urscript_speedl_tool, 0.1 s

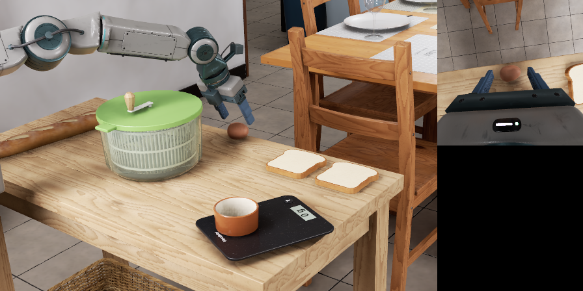R 8 628 1675, 33 89 30, 73 -4 -69, 75. Camera 689, -2 39 92, 100 6 0

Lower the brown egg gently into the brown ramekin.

speedl(in_tool([-0.039, -0.002, 0.084, 0.00, 0.00, 0.00]), a=5)
rq_move(81)
